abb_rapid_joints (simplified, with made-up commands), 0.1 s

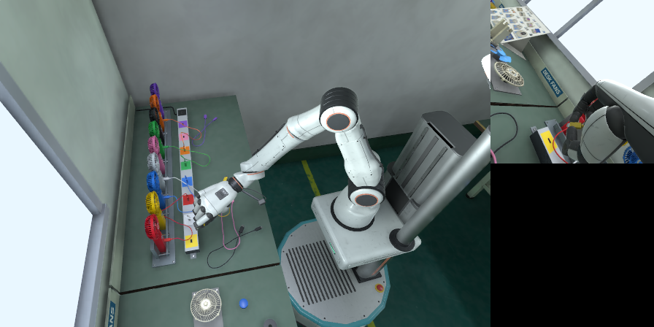R joints 27 22 128 -46 -62 31, 653 -87 121, 57 7 -82, 70 49 52, 0, tips 24 53 154, 27 81 156, 9 65 89, -14 61 79, -32 59 72. Torso joints 479. Base. Camera 615 476 1137, -15 -62 -77, -97 25 -1
MoveAbsJ [27.4,21.5,128.0,-46.4,-61.9,30.9], v10, fine, tool0;
g_MoveTo 0.0;
Set_thumb [24.2,53.4,154.1];
Set_index [26.6,81.1,156.2];
Set_middle [9.3,64.6,89.0];
Set_ring [-14.4,61.0,79.1];
Set_little [-31.6,59.5,71.7];
Set_torso [479.4];
Set_base [0.0,0.0,0.0];

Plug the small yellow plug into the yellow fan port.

MoveAbsJ [28.4,23.7,123.3,-58.1,-62.8,34.2], v500, fine, tool0;
Set_thumb [25.9,63.4,149.4];
Set_index [27.6,71.4,150.8];
Set_middle [9.3,64.5,89.1];
Set_ring [-14.5,61.4,78.6];
Set_little [-31.1,59.5,71.8];
Set_base [0.0,-0.2,0.0];
